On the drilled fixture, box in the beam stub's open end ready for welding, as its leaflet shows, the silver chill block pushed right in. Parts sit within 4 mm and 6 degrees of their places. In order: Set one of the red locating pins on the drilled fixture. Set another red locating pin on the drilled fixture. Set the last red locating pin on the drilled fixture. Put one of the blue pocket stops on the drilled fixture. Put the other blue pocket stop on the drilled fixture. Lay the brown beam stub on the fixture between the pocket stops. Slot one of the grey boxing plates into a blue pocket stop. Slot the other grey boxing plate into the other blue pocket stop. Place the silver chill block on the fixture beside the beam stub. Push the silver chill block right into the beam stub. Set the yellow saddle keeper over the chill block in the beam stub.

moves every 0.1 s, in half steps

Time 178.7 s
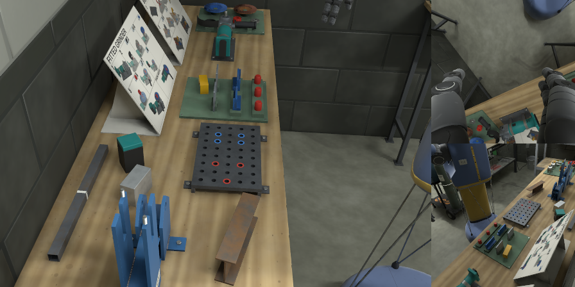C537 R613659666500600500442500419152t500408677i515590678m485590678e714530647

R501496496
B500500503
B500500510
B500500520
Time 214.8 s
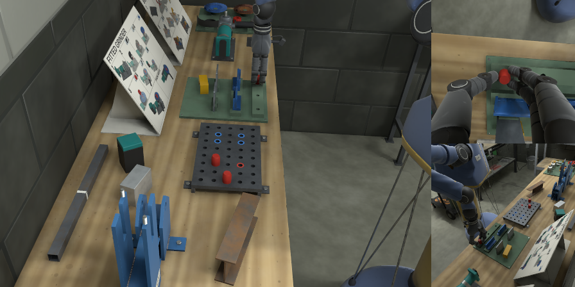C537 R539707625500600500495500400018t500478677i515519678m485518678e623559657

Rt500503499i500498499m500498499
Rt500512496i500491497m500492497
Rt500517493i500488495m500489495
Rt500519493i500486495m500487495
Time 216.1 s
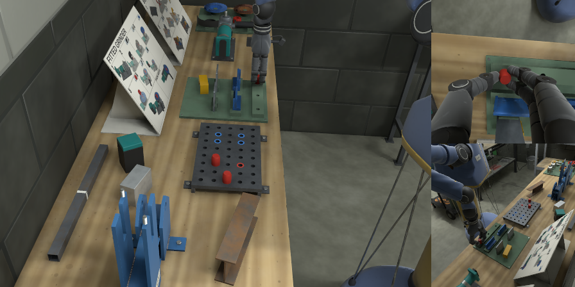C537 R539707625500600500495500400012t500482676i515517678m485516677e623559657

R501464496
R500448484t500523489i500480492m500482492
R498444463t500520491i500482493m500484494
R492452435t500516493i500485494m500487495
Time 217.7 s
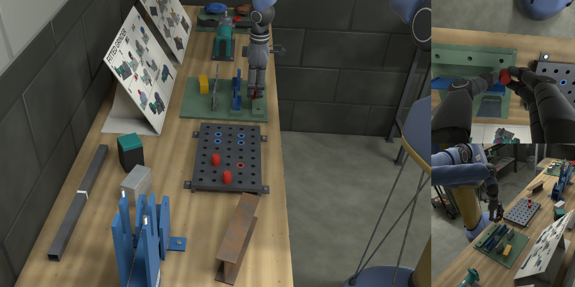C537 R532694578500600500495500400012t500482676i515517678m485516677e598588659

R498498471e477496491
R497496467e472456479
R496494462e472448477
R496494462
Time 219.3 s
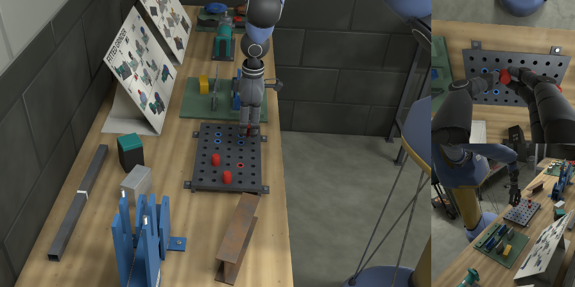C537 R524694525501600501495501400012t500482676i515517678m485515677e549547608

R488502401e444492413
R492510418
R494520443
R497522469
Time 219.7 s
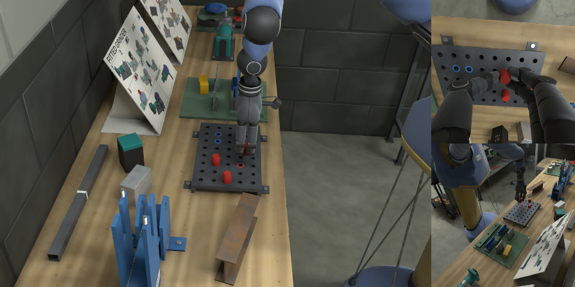C537 R521698505501600501495501400012t500482676i515517678m485515677e538545590

R499516487
R500508498
hold
hold
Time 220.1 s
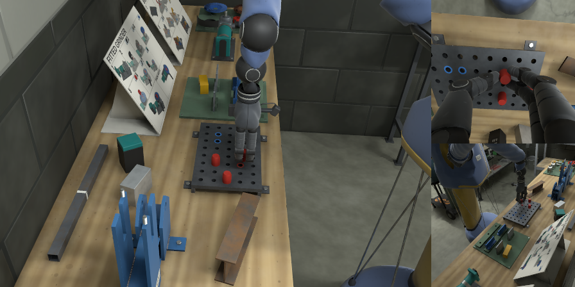C537 R521700504500600500495500400012t500482676i515517678m485515677e536547588

hold
hold
hold
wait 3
R500502500498500502500
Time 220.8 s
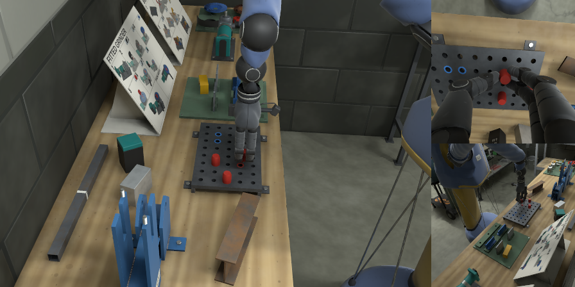C537 R521700503500600500495500400012t500482676i515517678m485515677e536547588

R495508503496500501500
R493510505494500501500
R493510503494500501500
R498508500
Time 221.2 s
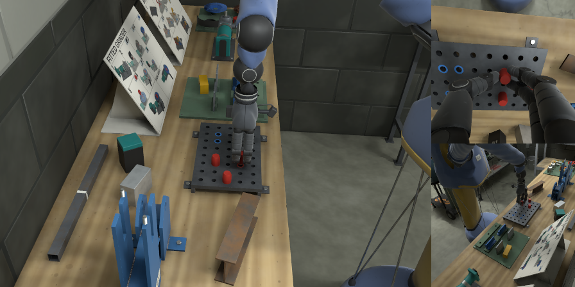C537 R519703504500600495495495400012t500482676i515517678m485515677e536550593

R502508498
R502510498
R502510498
R502510500
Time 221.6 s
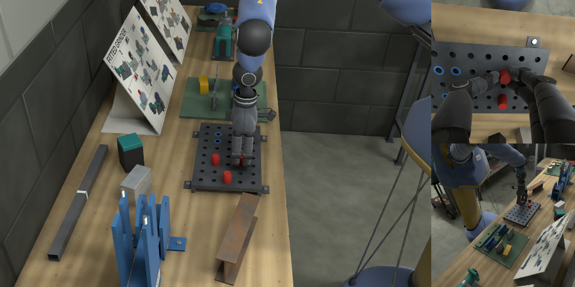C537 R519706504500600495495495400012t500482676i515517678m485515677e535552592

R502510500
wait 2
R502502498t500512496i500489496m500491497
Rt500500499i500499500m500499500
Rt500499500i500501500m500501500
Rt500498500i500503500m500503500
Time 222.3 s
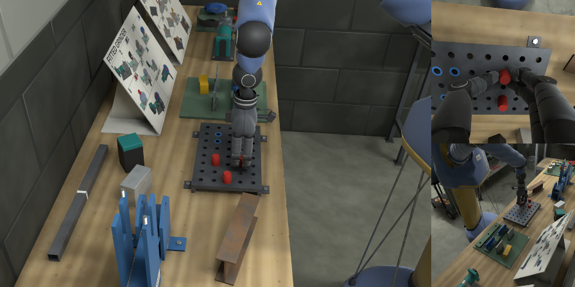C537 R519707504500600495495495400015t500480676i515518678m485516678e535553592

Rt500497500i500504500m500504500
Rt500491501i500508500m500510500
Rt500488501i500510500m500512500
Rt500486501i500507500m500509500
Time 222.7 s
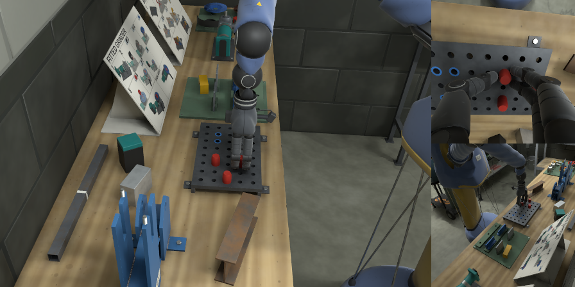C537 R519707504500600495495495400027t500476675i515526678m485525678e535553592

R504500501t500488501i500503500m500504500
Rt500490501
Rt500493502m500499500
hold
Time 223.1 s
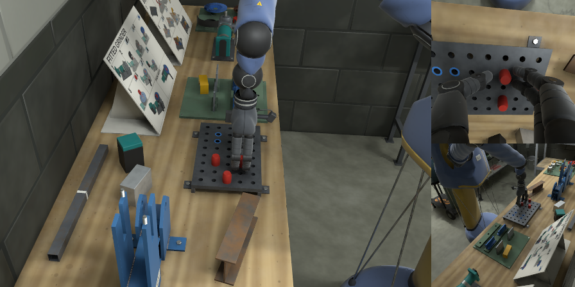C537 R519707504500600496495496400040t500466676i515529678m485529678e535552591

Rt500496502
Rt500497502
R502488500
R502466500t500498501
R503438507500496500500t500503500
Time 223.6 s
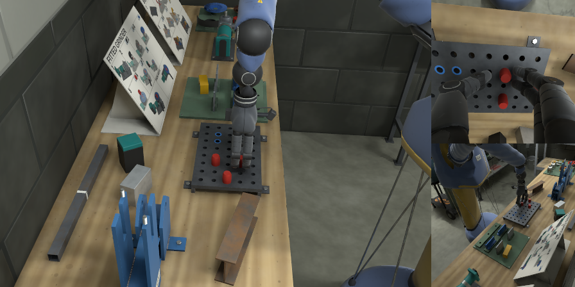C537 R518704504500600495495495400042t500464678i515529678m485528678e536551592

R504414519500488500500t500505499e550466548
R502420537500478500500t500505499
R501448558500468498500
R499476567500462498500
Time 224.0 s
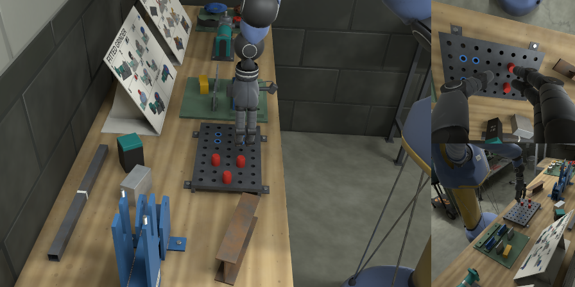C537 R519689512500600495510495401037t500469677i515529678m485528678e548544604

R499490569500460500500
R500496570502462500500
R500498570502462500500
R500498570502462500500
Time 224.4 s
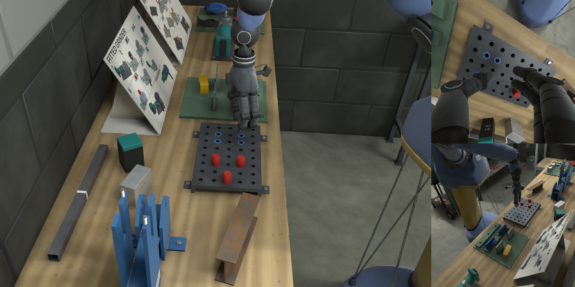C537 R518688528502600495538494408037t500469677i515529678m485528678e558547617

R500498570502462500500e537524554
R500498570502462500500e537526552
R499498569502460500500e538524548
R499498569502462500500e539524544
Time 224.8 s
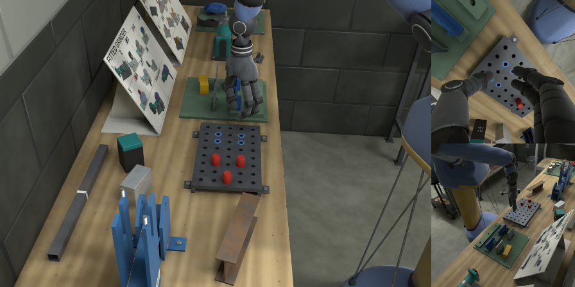C537 R518688543503600495563494423037t500469677i515529678m485528678e567552629

R501498568502462500500e540522542
R501498568502462500500e538524539
R500496570502460500500e539524538
R500496570502460500500e537524535
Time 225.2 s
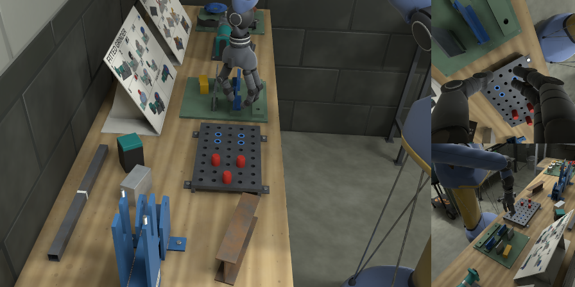C537 R518688558504600496583494444037t500469677i515529678m485528678e577557639

R500498570502462500500e538522533
R498498571502462500500e536522531
R500498570504462501500e535522528
R499498567504462501500
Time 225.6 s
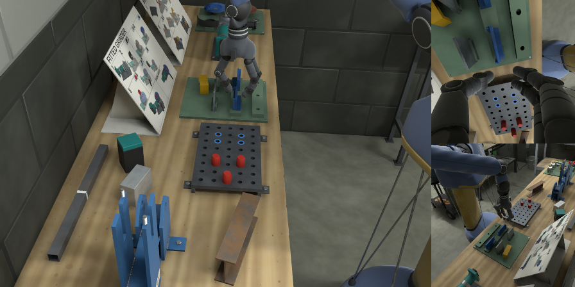C537 R518689574505600497595494471037t500469677i515529678m485528678e586562646

R500500564502464500500
R500504555502470500500
R501510539502478500500
R501512523502486500500
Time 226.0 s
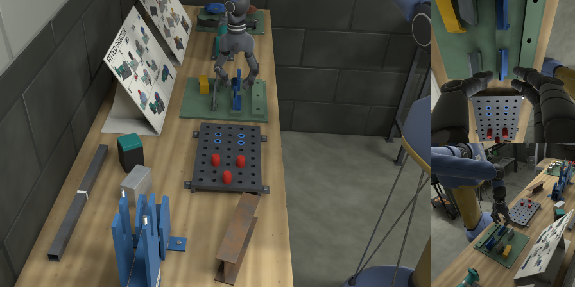C537 R517690586506600498600494493037t500469677i515529678m485528678e592566650

R502510509
R502508500502500500500
R502508498
R500508498
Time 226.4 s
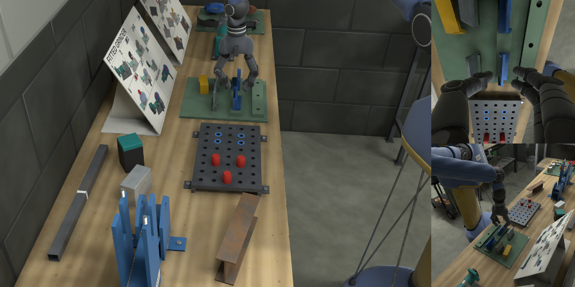C537 R517693587506600499600494495037t500469677i515529678m485528678e592567650

R502508498
R502504498
hold
R502498498
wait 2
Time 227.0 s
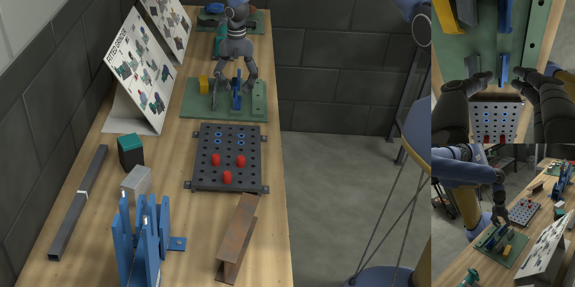C537 R517695587506600499600494495037t500469677i515529678m485528678e591567650

hold
R501508496t500504500i500496500m500496500
R501520496502500498500t500505500
R502526498t500505500i500495500m500496500
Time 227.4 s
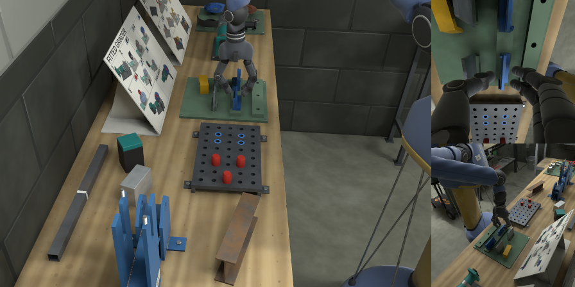C537 R517698587507600500600493495030t500473677i515526678m485525678e589568650

R500522498t500505500i500495500m500496500
R502520498t500505500i500496500m500496500
R502518498t500505500i500496500m500496500
R502510498t500505500i500496500m500496500
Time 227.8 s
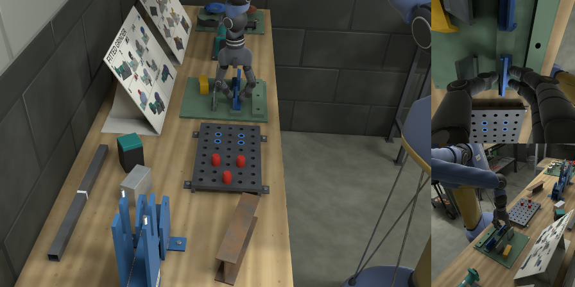C537 R517703587507600500600493495020t500479677i515521678m485521678e587570649

Rt500505500i500496500m500496500
Rt500505500i500495500m500496500
Rt500505500i500495500m500496500
Rt500505500i500495500m500496500
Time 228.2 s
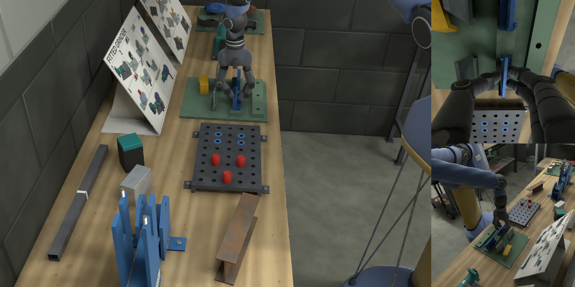C537 R517703587506600500600494495009t500485677i515516678m485516678e587570649

Rt500505500i500495500m500496500
Rt500501500i500500501m500496500
Rt500501500i500499500m500501500
Rt500510495i500492496m500493497
Rt500520490i500484493m500486494
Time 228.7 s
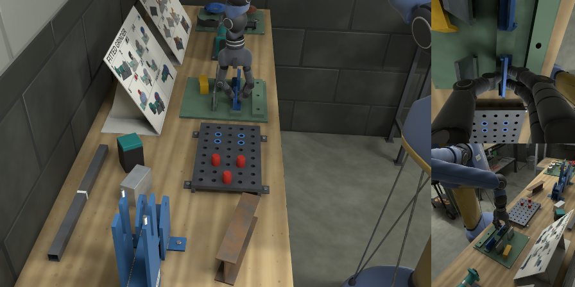C537 R517703587506600500600494495004t500488676i515514678m485514678e587570649

Rt500526486i500479490m500480491
hold
R502494498
R502478498
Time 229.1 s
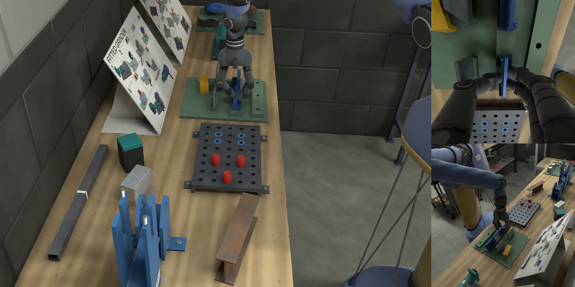C537 R517703587506600500600494495002t500489676i515513678m485514677e587570649

R503462495
R503450476
R504450454
R506462430
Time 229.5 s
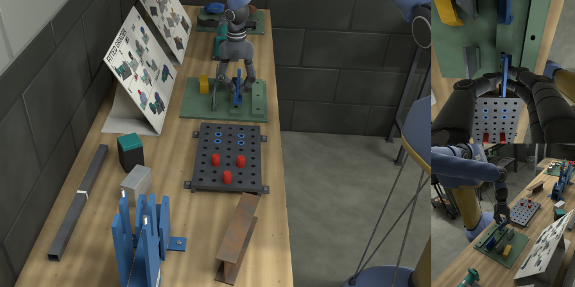C537 R517693580506600500600494495002t500489676i515513678m485514677e587565647

R507476407
R507488399
R507494397
R507496397
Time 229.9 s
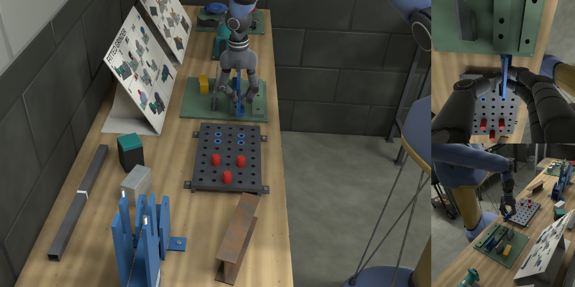C537 R518692559507600501600493495002t500489676i515513678m485514677e574555635

R507496397
R508498401
R508502412
R505508433
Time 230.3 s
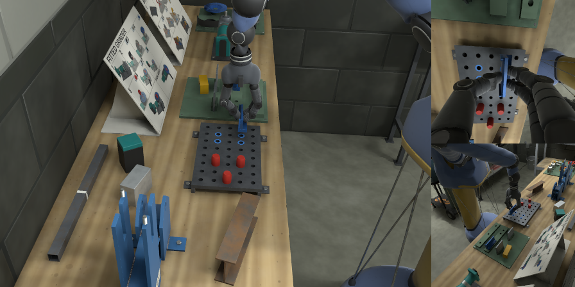C537 R519693539507600501600493495002t500489676i515513678m485514677e560547619

R504512456
R503514478
R501512494
R502506498
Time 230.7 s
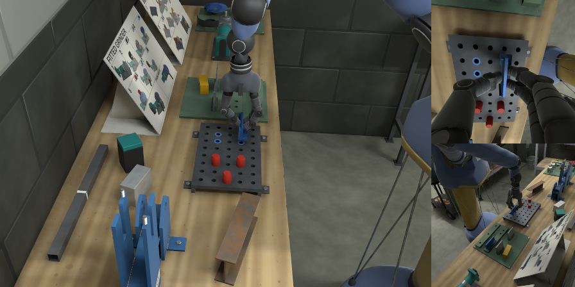C537 R519697535507600501600493495002t500489676i515513678m485514677e555548614

hold
hold
hold
hold
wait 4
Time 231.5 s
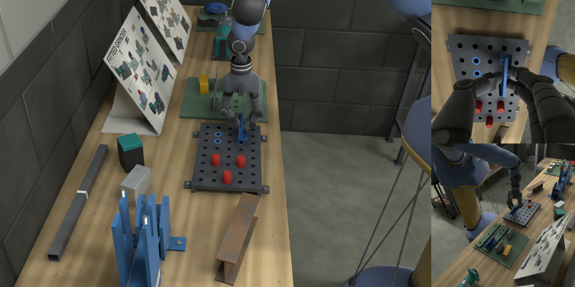C537 R520697535507600500600493495002t500489676i515513678m485514677e554548615

R500500498498502498500
R500506498497502497500
R500508500497502497500
R500508500498502498500
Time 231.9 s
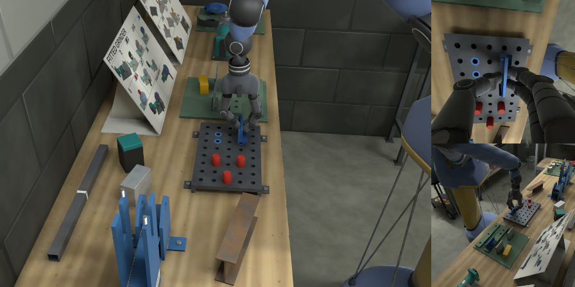C537 R519698535509600498599491494002t500489676i515513678m485514677e554550616

R502506498
R502506498
R502506498
R502508498
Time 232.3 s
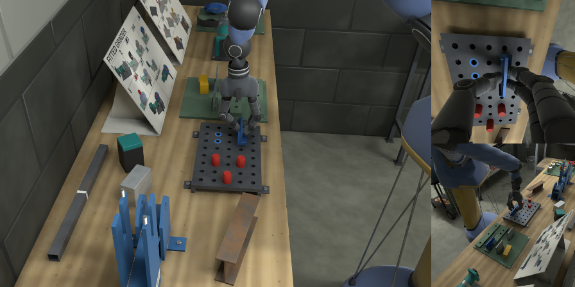C537 R519700535509600498599491493002t500489676i515513678m485514677e553551615

R502510498
R502508498
R502504498
hold
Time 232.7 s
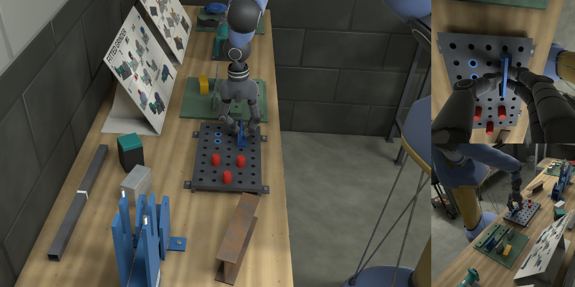C537 R519703534509600498599491493002t500489676i515513678m485514677e552552615

hold
Rt500512495i500489496m500490496
Rt500500501i500499500m500499500
Rt500499500i500501500m500501500
Rt500497500i500503500m500503500
Rt500497499i500503500m500503500
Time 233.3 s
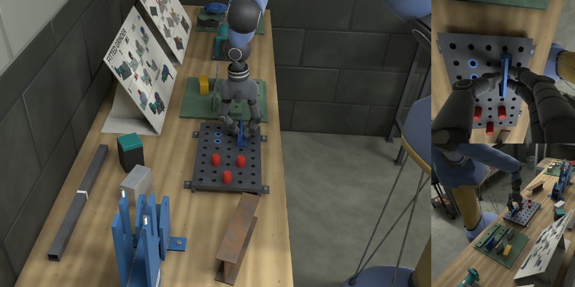C537 R519703535509600498599491493008t500486676i515516678m485516678e552552615

Rt500490500i500508500m500508500
Rt500485500i500513500m500513500
Ri500511500m500510500
Rt500492500
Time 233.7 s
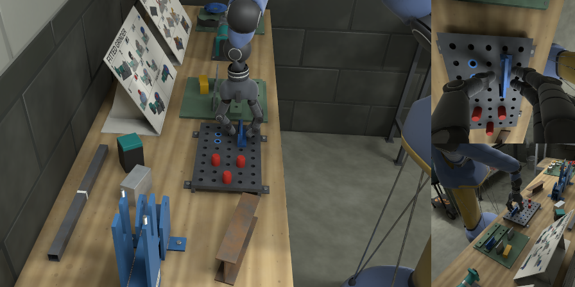C537 R519703535509600498599491493033t500472676i515527678m485527678e552552615

Ri500502500
hold
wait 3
R502484498
R502462498e517492514
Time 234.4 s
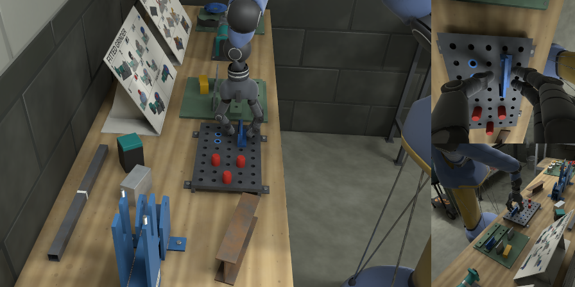C537 R519702535509600498599491493036t500470676i515528678m485528678e552551615

R503442515e536488531
R502432546e560490553
R503442575
R502466597502500500500
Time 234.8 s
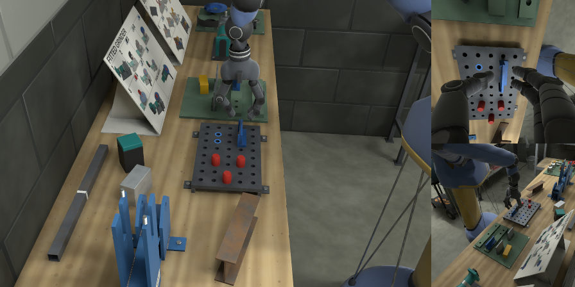C537 R520690544509600497599491493036t500470676i515528678m485528678e565550625

R500486609
R501496613502498500500
R502498609
R502498601504500501500
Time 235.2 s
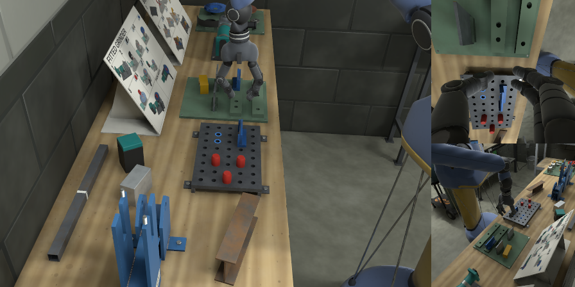C537 R519688567508600497599492494036t500470676i515528678m485528678e582559642

R503498595e556546550
R502500591504498501500e551524536
R502500589504498501500e543472508
R500496598e546448498
